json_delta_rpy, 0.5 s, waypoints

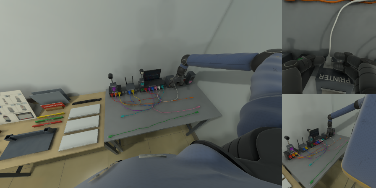R 798 -567 842, 16 -12 -98, 2 99 -11, 22, tips 0 -23 158, 15 22 160, -15 22 160. Base. Head -12 50. Camera 133 -25 1617, 62 -13 -77, -21 -98 0

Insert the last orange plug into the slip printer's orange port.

{"arm": {"position": {"x": -69.7, "y": -22.6, "z": 28.7}, "rotation": {"roll": 3.6, "pitch": 0.9, "yaw": -14.0}, "thumb": {"thumb_x": 0.0, "thumb_y": 0.1, "thumb_z": 0.0}, "index": {"index_x": 0.0, "index_y": 1.5, "index_z": -0.1}, "middle": {"middle_x": 0.0, "middle_y": -0.2, "middle_z": -0.1}}, "base": {"forward": 0.2, "left": 0.0, "turn_left": 0.0}, "head": {"pan": 0.2, "tilt": 0.0}}
